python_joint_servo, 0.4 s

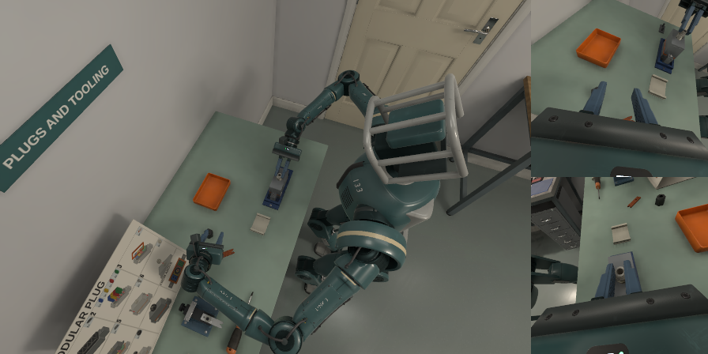R joints 73 58 -90 120 -70 36 -46, 380 -60 116, 3 81 -59, 100 -3 1, 17. L joints 56 60 -57 78 -54 70 -76, 523 267 128, 15 -81 -57, -98 -18 1, 44. Torso joints 383. Base. Camera 257 521 1096, 15 -48 -86, -94 -33 2
right.servo_j([1.277, 1.019, -1.579, 2.096, -1.214, 0.625, -0.804])
right.gripper.move(0.017)
left.servo_j([0.984, 1.041, -0.996, 1.363, -0.935, 1.229, -1.321])
left.gripper.move(0.044)
torso.move(0.383)
base.move(0.000, 0.000, 0.000)

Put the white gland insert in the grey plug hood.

right.servo_j([1.281, 0.990, -1.611, 2.080, -1.271, 0.627, -0.759])
right.gripper.move(0.000)
left.servo_j([0.988, 1.034, -0.996, 1.351, -0.935, 1.234, -1.322])
torso.move(0.382)
